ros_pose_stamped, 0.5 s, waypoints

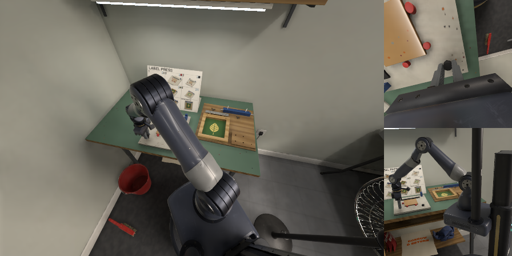R 560 175 51, -1 0 -100, -79 62 0, 21. Base. Camera 9 121 729, 56 -27 -79, -44 -90 0
pose: {position: {x: 0.5601, y: 0.1745, z: 0.0514}, orientation: {x: 0.437, y: -0.899, z: -0.001, w: 0.003}}
gripper: {position: 0.0205}
base: {forward: 0.0000, left: 0.0000, turn_left: 0.000}

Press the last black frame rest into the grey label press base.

pose: {position: {x: 0.5598, y: 0.1726, z: 0.0486}, orientation: {x: 0.437, y: -0.899, z: 0.003, w: 0.001}}
gripper: {position: 0.0000}
base: {forward: 0.0002, left: 0.0000, turn_left: 0.000}
